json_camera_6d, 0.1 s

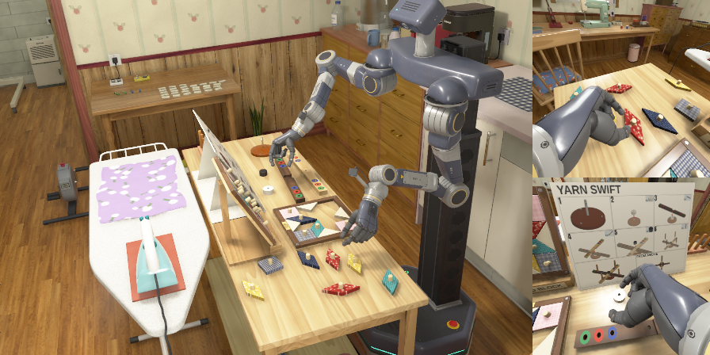R 56 -54 1999, -7 99 -11, -97 -4 23, 31, tips 15 15 124, 15 78 125, 6 43 74, -10 40 66, -22 39 59. L 243 190 1613, -59 73 34, -7 -46 88, 12, tips 15 -28 124, 15 -66 125, 6 -43 73, -10 -40 66, -22 -39 59. Base. Camera 1010, -7 -88 -47
{"right": {"position": [0.056, -0.054, 1.999], "rotation": [-0.225, -0.120, -0.967, -0.972, -0.044, 0.232], "gripper": 0.031, "thumb": [0.015, 0.015, 0.124], "index": [0.015, 0.078, 0.125], "middle": [0.006, 0.043, 0.074], "ring": [-0.010, 0.040, 0.066], "little": [-0.022, 0.039, 0.059]}, "left": {"position": [0.243, 0.190, 1.613], "rotation": [-0.806, -0.498, -0.320, -0.066, -0.461, 0.885], "gripper": 0.012, "thumb": [0.015, -0.028, 0.124], "index": [0.015, -0.066, 0.125], "middle": [0.006, -0.043, 0.073], "ring": [-0.010, -0.040, 0.066], "little": [-0.022, -0.039, 0.059]}, "base": [0.000, 0.000, 0.000]}

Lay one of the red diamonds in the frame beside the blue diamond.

{"right": {"position": [0.056, -0.054, 1.999], "rotation": [-0.225, -0.120, -0.967, -0.972, -0.044, 0.231], "gripper": 0.031, "thumb": [0.015, 0.015, 0.124], "index": [0.015, 0.078, 0.125], "middle": [0.006, 0.043, 0.073], "ring": [-0.010, 0.040, 0.065], "little": [-0.021, 0.040, 0.059]}, "left": {"position": [0.247, 0.213, 1.570], "rotation": [-0.803, -0.479, -0.355, -0.118, -0.455, 0.883], "gripper": 0.012, "thumb": [0.015, -0.028, 0.124], "index": [0.015, -0.066, 0.125], "middle": [0.006, -0.044, 0.074], "ring": [-0.010, -0.040, 0.066], "little": [-0.021, -0.039, 0.060]}, "base": [0.000, 0.000, 0.000]}
